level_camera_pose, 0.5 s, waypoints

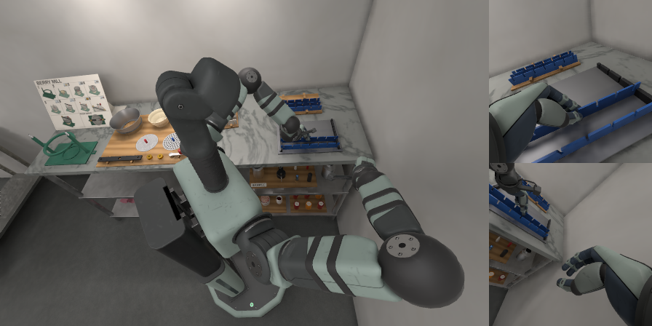R 294 678 406, 8 99 15, 47 -17 87, 14, tips 13 26 105, 20 53 106, 5 52 106, -9 34 55. L 197 826 714, 55 84 -3, 1 -4 -100, 0, tips 12 -32 105, 20 -43 106, 5 -44 106, -8 -35 52. Base. Camera 862, -11 81 58, 99 13 0
R573670351508599515547483587014t500500500i500500500m500500500r500500500 L549706429555584497501496400000t500500500i500500500m500500500r500500500 B500500500

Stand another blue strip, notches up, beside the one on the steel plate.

Rt499500500m500499500r500500499 L549708429557582497501495400000t500496499m500504498
